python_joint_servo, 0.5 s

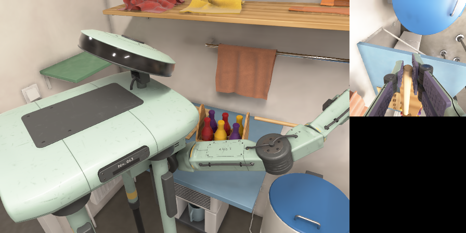R joints 67 105 -73 56 118 -112 -117, 721 -292 210, 3 39 -92, -88 -43 -21, 14. Torso joints 620. Base. Camera -157 -571 817, 49 67 -56, 78 -63 -6
arm.servo_j([1.176, 1.825, -1.270, 0.986, 2.062, -1.954, -2.041])
arm.gripper.move(0.014)
torso.move(0.620)
base.move(0.000, 0.000, 0.000)

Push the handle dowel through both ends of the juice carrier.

arm.servo_j([1.231, 1.854, -1.314, 1.071, 2.139, -1.915, -2.016])
arm.gripper.move(0.000)
